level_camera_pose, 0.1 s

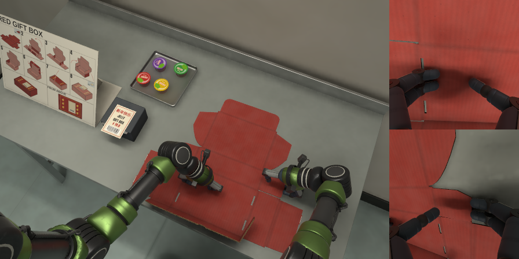R 242 1132 369, -29 95 13, 87 32 -38, 51, tips 0 -33 130, 12 35 131, -12 35 131. L -5 1143 376, 4 100 6, 91 -1 -42, 48, tips 0 33 130, 12 -32 130, -12 -33 131. Base. Camera 1147, -2 89 45, 100 2 0
R560783342471595513587532462051t500500500i500500500m500500500 L499786344504600506591499458048t500500500i500500500m500500500 B500500500

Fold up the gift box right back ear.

R559780343469594514586534463035t500500499i500495500m500495500 L498788344503600506591499458058t500504503m500489505
